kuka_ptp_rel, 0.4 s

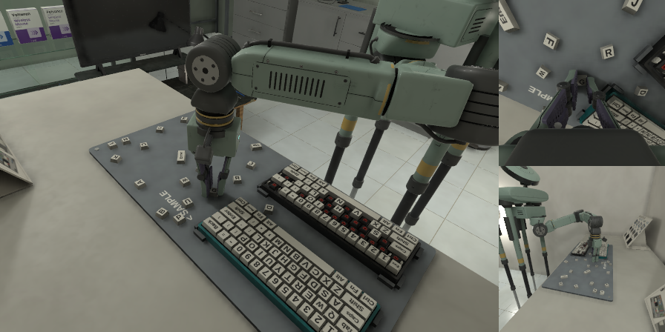R joints -49 105 88 105 -105 -88 80, 711 -39 33, 0 0 -100, -70 72 0, 15. Torso joints 618. Camera 949 334 440, -51 -59 -62, -79 60 8

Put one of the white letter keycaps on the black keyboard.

PTP_REL {A1 -0.58, A2 1.59, A3 -1.21, A4 -0.25, A5 -1.82, A6 -0.77, A7 -0.71}
GRIP(13.6)
